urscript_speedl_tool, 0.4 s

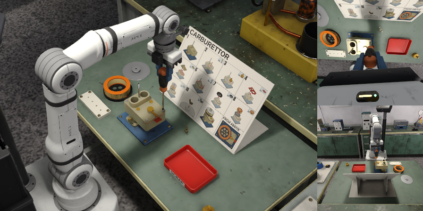R 16 1015 1084, 0 100 -1, 73 0 -68, 31. Base. Camera 1292, 0 73 68, 100 0 0

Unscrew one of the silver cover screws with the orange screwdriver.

speedl(in_tool([-0.001, -0.007, 0.000, 0.00, 0.01, -2.23]), a=5)
rq_move(255)
set_base([0.000, 0.000, 0.000])
